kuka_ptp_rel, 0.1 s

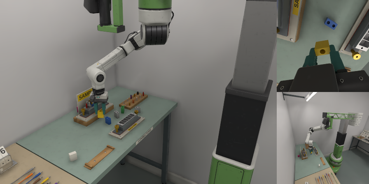R joints 52 74 -122 107 -117 66 -53, 666 23 913, 0 0 -100, -87 -49 0, 33. Torso joints 606. Base. Camera -170 939 1614, 48 -77 -43, -85 -53 -1

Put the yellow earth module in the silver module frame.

PTP_REL {A1 4.00, A2 0.63, A3 -1.34, A4 2.94, A5 -1.35, A6 -0.03, A7 3.61}
GRIP(28.6)
SET_torso({t1 -1.5})
